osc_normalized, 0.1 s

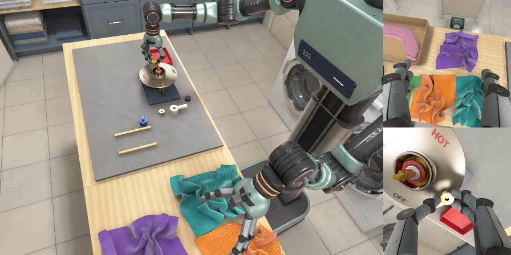R 447 -600 117, 0 0 -100, 63 -78 0, 16, tips 0 -19 145, 12 14 146, -12 14 146. L 603 237 279, 58 0 -82, 0 -100 0, 126, tips 0 75 145, 12 -74 147, -12 -74 147. Base. Camera 810 391 933, -33 -53 -78, -89 44 7

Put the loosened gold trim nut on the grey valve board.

[0.000, 0.000, 0.000, -0.001, 0.001, 0.316, 0.98, 0.000, 0.012, 0.000, 0.000, -0.006, 0.000, 0.000, -0.006, 0.000, 0.000, 0.000, 0.000, 0.000, 0.000, 0.000, -1.00, 0.000, 0.000, 0.000, 0.000, 0.000, 0.000, 0.000, 0.000, 0.000, 0.000, 0.000, 0.000]
